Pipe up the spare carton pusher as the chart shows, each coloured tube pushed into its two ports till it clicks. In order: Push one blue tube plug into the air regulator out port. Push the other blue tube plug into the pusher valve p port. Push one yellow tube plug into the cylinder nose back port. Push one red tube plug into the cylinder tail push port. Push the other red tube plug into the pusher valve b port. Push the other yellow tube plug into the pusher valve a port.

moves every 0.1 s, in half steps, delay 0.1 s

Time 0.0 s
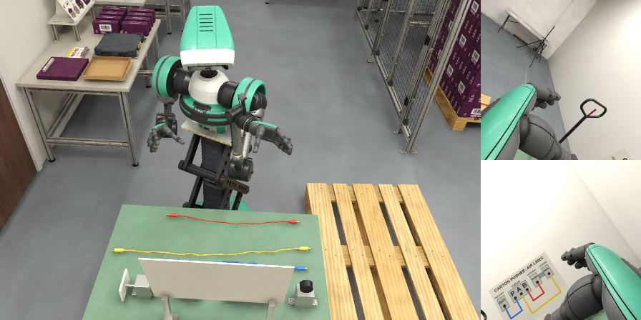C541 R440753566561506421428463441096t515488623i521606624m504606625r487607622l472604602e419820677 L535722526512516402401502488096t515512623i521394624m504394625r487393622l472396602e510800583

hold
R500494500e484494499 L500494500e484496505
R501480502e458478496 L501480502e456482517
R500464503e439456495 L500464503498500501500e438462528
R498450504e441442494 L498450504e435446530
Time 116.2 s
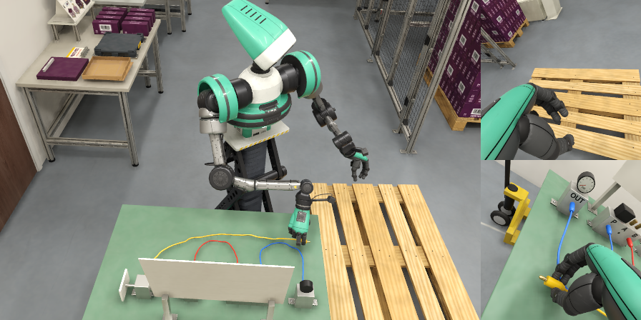C541 R572831516506600503472505404009t515537623i524561625m506561624r490541557l478541552e491781551 L638808583507595468418488444027t515474624i523432625m506432625r490460566l478461559e610784665

R477476489502518499500t503524489i498487495m500489495
R463468483502528496500t503525489i498486495
R454472481502534496500t503525489m500488495
R449478478502538496500i497486495
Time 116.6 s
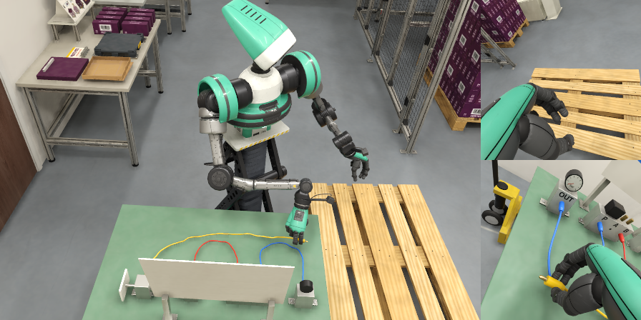C541 R567827513509600503459507409008t515537623i524560625m506561624r490543556l478541551e489782551 L638808583507595468418488444027t515474624i523432625m506432625r490460566l478461559e610784665

R447484475503540498500
R444490474503540498500e482500499
R445496476503540498500e480500500
R445498476502540496500
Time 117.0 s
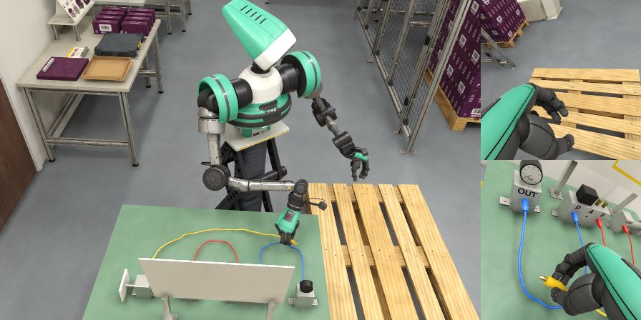C541 R557824509512599503436510424008t515537623i523560625m507561624r490543556l478541551e485782551 L638808583507595468418488444027t515474624i523432625m506432625r490460566l478461559e610784665

R444500474502540496500
R444500474502538496500
R444500474503538498500
R445504476503538498500e473488480
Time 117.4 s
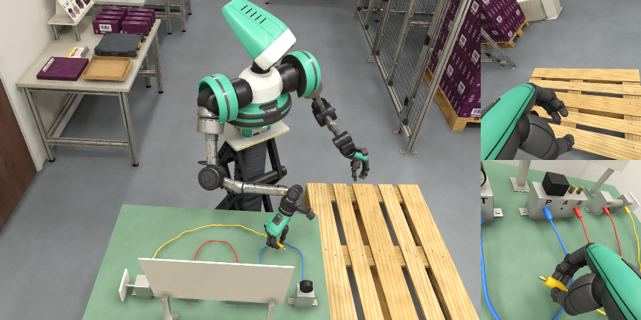C541 R545824503516599501418513444008t515537623i523560625m507561624r490543556l478541551e481783552 L638808583507595468418488444027t515474624i523432625m506432625r490460566l478461559e610784665

R444504474502540496500e462472461
R443506472502540496500e459468461
R444508474504540495500e468476476
R445512476505538496500e476488490
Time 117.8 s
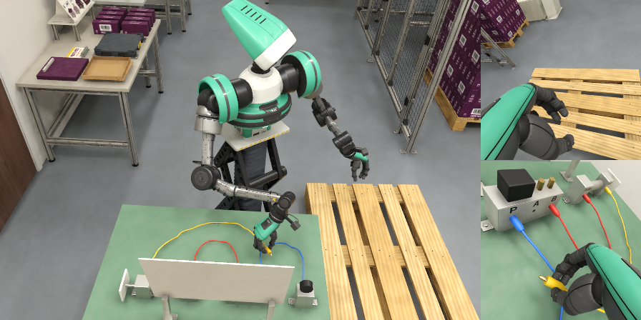C541 R536825499518598498407516466008t515537623i523560625m507561624r490543556l478541551e475779547 L638808583507595468418488444027t515474624i523432625m506432625r490460566l478461559e610784665

R446512477505538496500e482496499
R449514478503538498500
R452514478502536496500
R464512484500526497500
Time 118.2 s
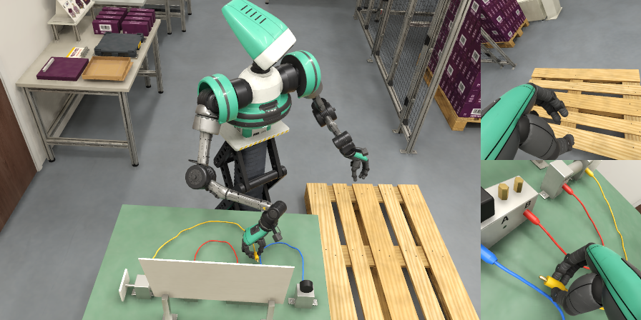C541 R524828493520598495402520496008t515537623i523560625m507561624r490543556l478541551e471778546 L638808583507595468418488444027t515474624i523432625m506432625r490460566l478461559e610784665

hold
R496502498
R500498500500500500500
hold
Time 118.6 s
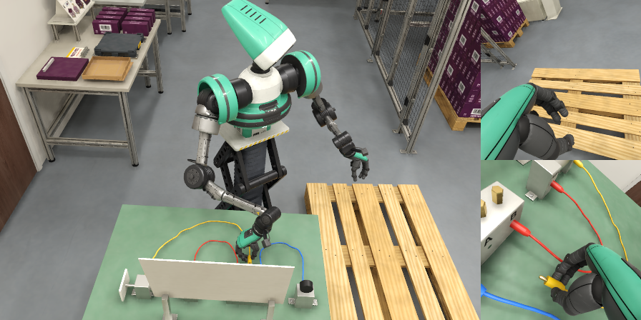C541 R520829491520598494402521504008t515537623i523560625m507561624r490543556l478541551e470778547 L638808583507595468418488444027t515474624i523432625m506432625r490460566l478461559e610784665

R500500497
R500500480503502500500
R501498460503506500500
R499498441504508499500
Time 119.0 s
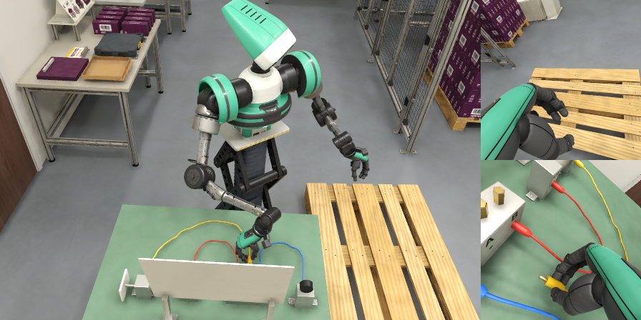C541 R520829490520598494402521505008t515537623i523560625m507561624r490543556l478541551e471777546 L638808583507595468418488444027t515474624i523432625m506432625r490460566l478461559e610784665

R499498434504508499500
R498498437504508499500
R497498445503506500500
R498498457
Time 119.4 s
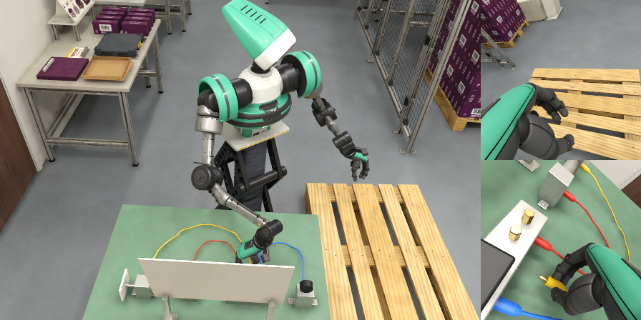C541 R520829478521598497403521512008t515537623i523560625m507561624r490543556l478541551e479773540 L638808583507595468418488444027t515474624i523432625m506432625r490460566l478461559e610784665

R496498468
R497498482
hold
hold
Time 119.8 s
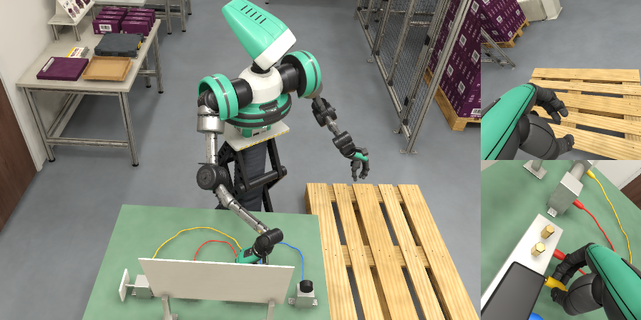C541 R519829471520598497403521513008t515537623i523560625m507561624r490543556l478541551e483769537 L638808583507595468418488444027t515474624i523432625m506432625r490460566l478461559e610784665

hold
Rt504526488i498487495
R502500499
R502500496
R504500495
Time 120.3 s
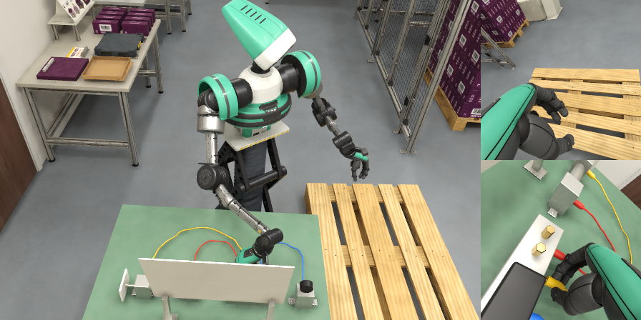C541 R519829471520598497403521513008t515537623i523560625m507561624r490543556l478541551e484769536 L638808583507595468418488444027t515474624i523432625m506432625r490460566l478461559e610784665

R501498494
R500498493
R500498493
R500500493
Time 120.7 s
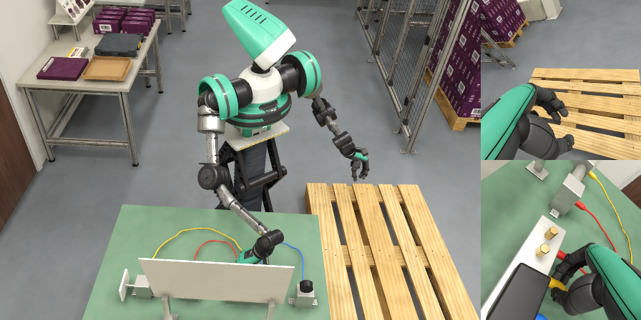C541 R520829470521598497403521513008t515537623i523560625m507561624r490543556l478541551e485768536 L638808583507595468418488444027t515474624i523432625m506432625r490460566l478461559e610784665

R499500491
R499500491
hold
hold
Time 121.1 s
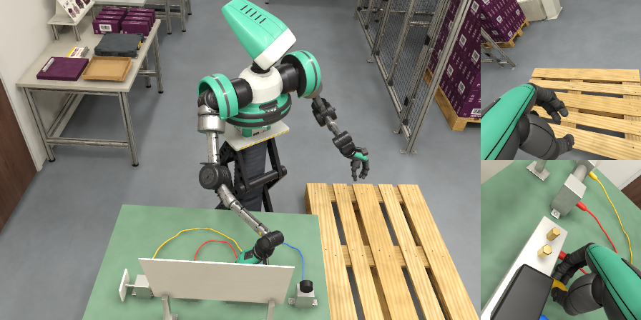C541 R520829469520598497403521513008t514537623i523560625m507561624r490543556l478541551e486768535 L638808583507595468418488444027t515474624i523432625m506432625r490460566l478461559e610784665

R499498491
R499496488
R499496488
R499498488
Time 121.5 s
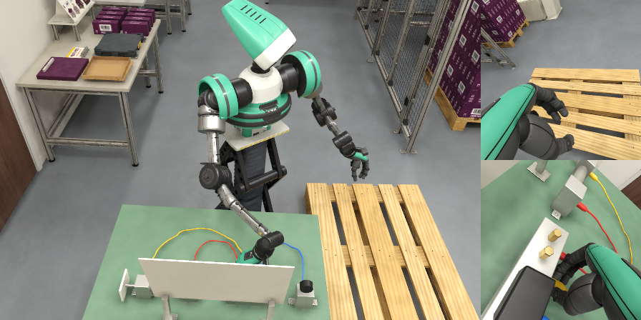C541 R520829468520598497403521513008t514538623i523560625m506561624r490543556l478541551e486767535 L638808583507595468418488444027t515474624i523432625m506432625r490460566l478461559e610784665

R498498487
R499498486
R498498484
R500498483
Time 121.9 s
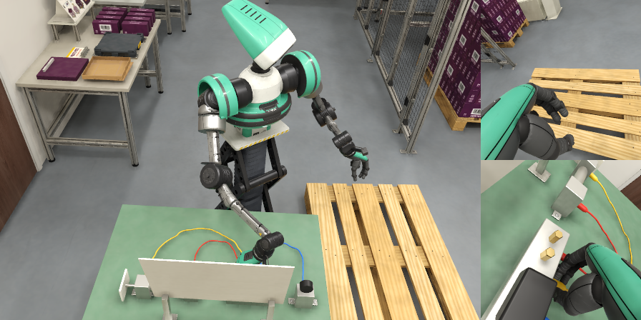C541 R519829468520598498403520513008t513538623i523560625m506561624r490543556l478541551e487766535 L638808583507595468418488444027t515474624i523432625m506432625r490460566l478461559e610784665

R500498483
R500498483t508525488m499487494
R499498481
hold
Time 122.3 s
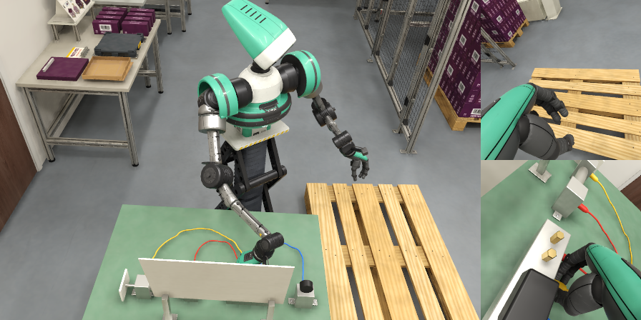C541 R519829467520598498403521513008t513538623i523560625m506561624r490543556l478541551e488766534 L638808583507595468418488444027t515474624i523432625m506432625r490460566l478461559e610784665

R498498484
R499498486
hold
R498498484
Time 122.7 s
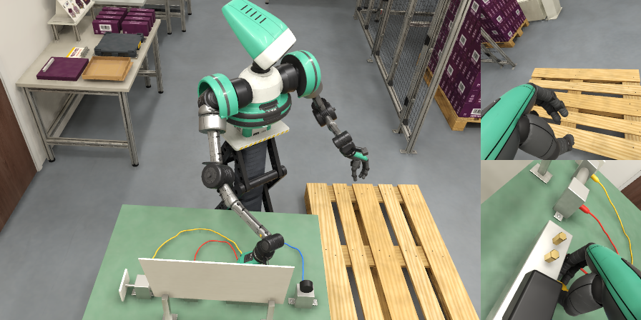C541 R520829466520598498403521513008t513538623i523560625m505561624r490543556l478541551e488765534 L638808583507595468418488444027t515474624i523432625m506432625r490460566l478461559e610784665

hold
R497498482
R499496481t506525489i498486495
hold
hold
